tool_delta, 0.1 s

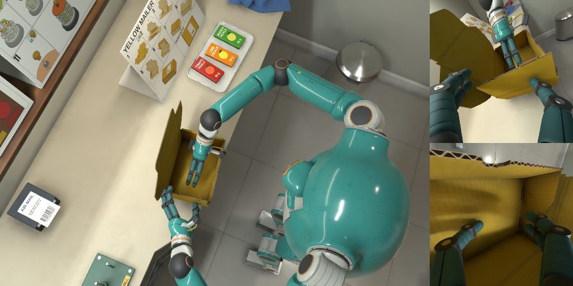R 58 1527 427, -19 82 -54, -17 -57 -81, 73, tips 0 -40 147, 12 50 149, -12 50 149. L 16 1422 306, -1 41 91, 76 59 -26, 102, tips 0 59 147, 12 -60 148, -12 -60 148. Base. Camera 2390, 8 94 33, 100 -9 0

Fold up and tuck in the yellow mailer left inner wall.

R502496505496500501489t500504499i500492499m500492499 L501502504510501498481t500488501i500508502m500509502 B500500500
